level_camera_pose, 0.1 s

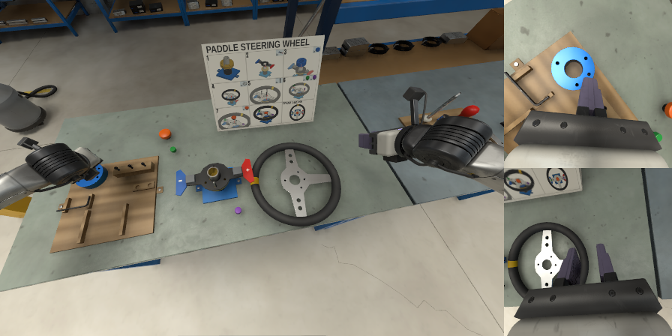R 329 382 284, -14 76 63, 98 0 21, 29. L -528 477 249, -49 79 38, 59 -2 81, 0. Base. Head 0 63. Camera 563, 0 89 45, 100 0 0
R582595321486576563598500521029 L368619312451579538559498581000 B500500500 E500500

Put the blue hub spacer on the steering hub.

L362620312445579528545499589040
